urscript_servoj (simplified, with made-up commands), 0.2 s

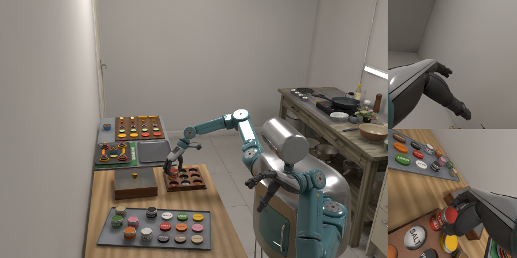R joints 65 120 -70 103 129 -42 -40, 348 -586 95, 0 0 -100, 98 18 0, 43, tips 15 19 124, 24 76 125, 6 76 125. L joints 93 36 -15 144 23 -115 38, 455 260 468, 88 9 -46, -45 -8 -89, 96, tips 15 12 123, 21 -106 124, 4 -106 125. Torso joints 218. Base. Camera 1036 1012 1059, -41 -83 -38, -90 44 3
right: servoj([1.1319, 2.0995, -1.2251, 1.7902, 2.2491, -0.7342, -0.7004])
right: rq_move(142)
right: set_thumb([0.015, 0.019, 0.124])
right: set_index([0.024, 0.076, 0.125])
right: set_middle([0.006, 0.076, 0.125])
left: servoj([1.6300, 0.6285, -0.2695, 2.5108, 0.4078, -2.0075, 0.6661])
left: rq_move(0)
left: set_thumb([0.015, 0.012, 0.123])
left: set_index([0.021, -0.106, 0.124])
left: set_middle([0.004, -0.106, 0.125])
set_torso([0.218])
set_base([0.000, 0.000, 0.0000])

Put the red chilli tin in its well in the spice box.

right: servoj([1.1290, 2.0937, -1.2320, 1.7909, 2.2442, -0.7247, -0.6995])
right: rq_move(180)
right: set_thumb([0.016, 0.038, 0.120])
right: set_index([0.023, 0.065, 0.123])
right: set_middle([0.006, 0.066, 0.122])
